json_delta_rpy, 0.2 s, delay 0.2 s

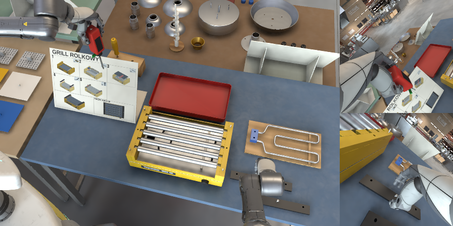R 718 -430 46, 0 0 -100, 91 40 0, 45, tips 14 20 134, 25 81 136, 7 81 136, -11 81 131. L 643 296 467, 0 0 -100, -100 0 0, 36, tips 14 -24 134, 26 -75 135, 6 -76 135, -11 -47 60. Base. Camera 146 -482 1280, 41 36 -84, 61 -79 -4

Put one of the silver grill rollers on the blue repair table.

{"right": {"position": {"x": -17.2, "y": 35.3, "z": 32.9}, "rotation": {"roll": 1.0, "pitch": -1.6, "yaw": -0.1}, "grip": 0.32, "index": {"index_x": 0.0, "index_y": 0.2, "index_z": -1.0}, "middle": {"middle_x": 0.0, "middle_y": 1.6, "middle_z": -1.0}, "ring": {"ring_x": 0.0, "ring_y": -1.7, "ring_z": 0.0}}, "left": {"grip": 0.20, "thumb": {"thumb_x": 0.0, "thumb_y": -1.0, "thumb_z": 0.0}}}
